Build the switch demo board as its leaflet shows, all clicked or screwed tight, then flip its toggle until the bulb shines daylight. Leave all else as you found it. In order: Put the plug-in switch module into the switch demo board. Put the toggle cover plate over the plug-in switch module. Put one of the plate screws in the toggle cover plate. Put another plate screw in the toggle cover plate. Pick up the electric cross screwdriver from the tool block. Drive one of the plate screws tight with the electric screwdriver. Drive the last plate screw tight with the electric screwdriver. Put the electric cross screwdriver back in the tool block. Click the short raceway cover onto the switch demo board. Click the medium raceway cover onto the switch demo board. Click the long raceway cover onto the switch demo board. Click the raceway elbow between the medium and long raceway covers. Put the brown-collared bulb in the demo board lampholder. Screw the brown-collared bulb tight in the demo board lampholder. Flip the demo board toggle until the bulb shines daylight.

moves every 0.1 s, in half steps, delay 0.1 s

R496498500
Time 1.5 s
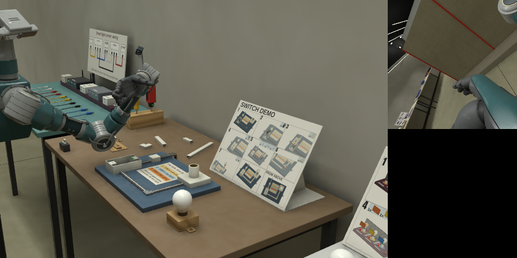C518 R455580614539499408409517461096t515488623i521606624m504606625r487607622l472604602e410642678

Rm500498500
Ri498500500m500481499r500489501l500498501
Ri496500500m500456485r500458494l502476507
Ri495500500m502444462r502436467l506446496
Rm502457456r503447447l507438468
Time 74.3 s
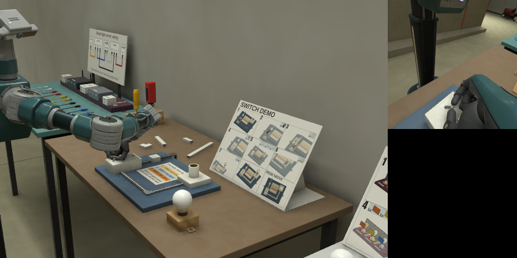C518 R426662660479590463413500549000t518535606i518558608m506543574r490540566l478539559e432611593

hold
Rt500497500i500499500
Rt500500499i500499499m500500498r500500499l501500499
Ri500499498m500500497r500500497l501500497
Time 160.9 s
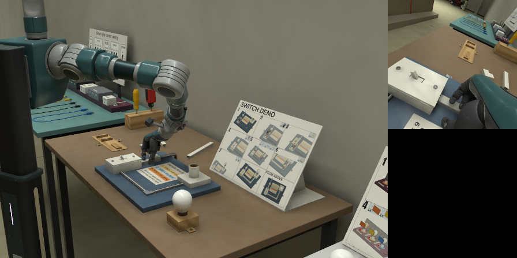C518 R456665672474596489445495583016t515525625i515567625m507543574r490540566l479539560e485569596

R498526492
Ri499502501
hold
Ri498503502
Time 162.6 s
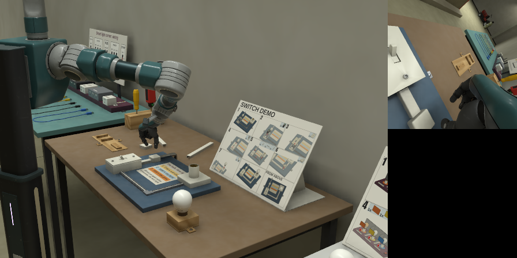C518 R459656694516594530415498552020t515523625i515571625m507543574r490540566l479539560e487571601

R505514580537456482500
R511514593533450488500
R512514603525446491500
R514512611514444497500
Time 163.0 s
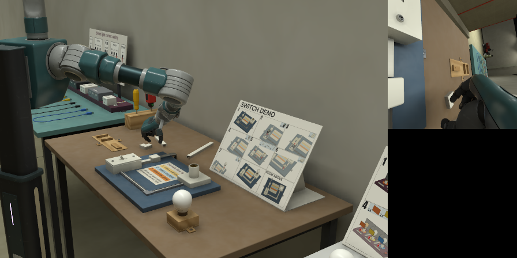C518 R461659715510581557402499520020t515523625i515571625m507543574r490540566l479539560e488584615

R515512613504444498500e488558642
R514510607494448498500
R512508597486452495500
R510506575486462495500
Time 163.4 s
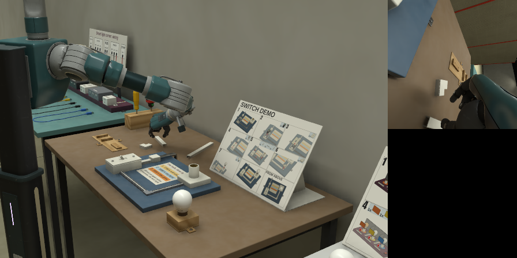C518 R463661736489580559401499483020t515523625i515571625m507543574r490540566l479539560e485592639

R505502550490476495500
R503502522494488496500
R502500504496496496500
R500500498
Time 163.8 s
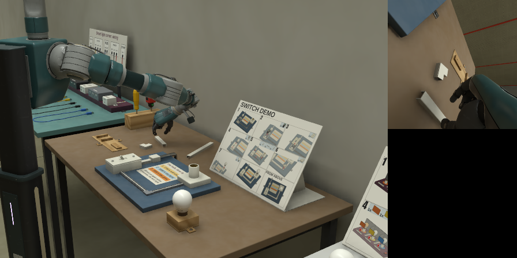C518 R464662748480584549407499463020t515523625i515571625m507543574r490540566l479539560e477594662

hold
hold
R496504500
R496512502
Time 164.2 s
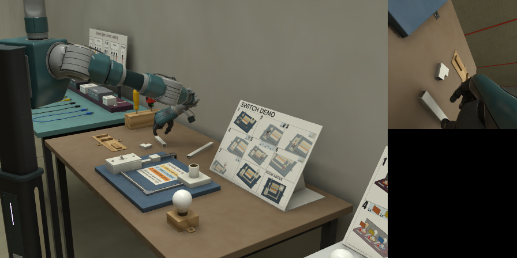C518 R465662748480585549407500463020t515523625i515571625m507543574r490540566l479539560e477594662

R494522504
R492528506500502500500
R494530506
R496526506t500503500i500499500
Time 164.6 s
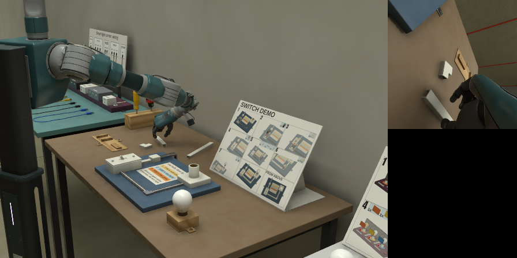C518 R464668749481585549407500464020t515523625i515571625m507543574r490540566l479539560e474597666

R496518504t500506500i500496500
R494512502
Rt500505500i500496500
R498500500t500505500i500495500
